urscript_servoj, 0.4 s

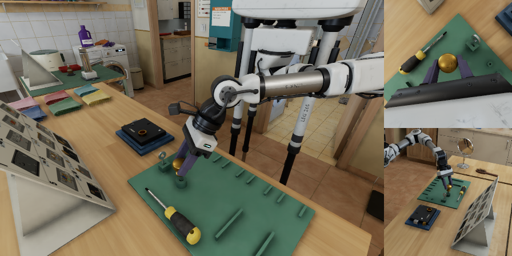R joints -60 108 88 117 82 55 -18, 750 -76 84, 37 -33 -87, -67 -74 0, 43. Torso joints 598. Base. Camera 1050 165 435, -70 -48 -52, -56 83 -1
servoj([-1.0484, 1.8813, 1.5405, 2.0493, 1.4366, 0.9540, -0.3109])
rq_move(156)
set_torso([0.598])
set_base([0.000, 0.000, 0.0000])

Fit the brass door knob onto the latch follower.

servoj([-0.9739, 1.8988, 1.3717, 2.0392, 1.3930, 1.1083, -0.4124])
rq_move(179)
set_base([0.000, 0.000, -0.0001])
